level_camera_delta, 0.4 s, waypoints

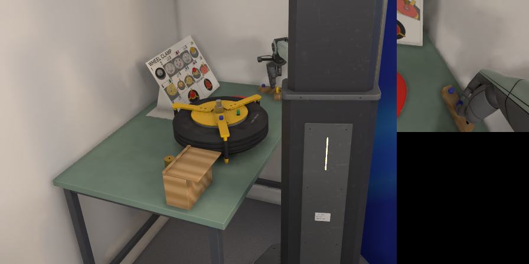R 294 861 2043, 0 100 0, -3 0 100, 1, tips 20 43 148, 21 74 151, 8 54 76, -13 51 67. Base. Camera 1647, -4 47 88, 100 8 0

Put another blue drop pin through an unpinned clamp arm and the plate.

R500480500500498501499t500509497i502486495m500500500r500500500 B500500500
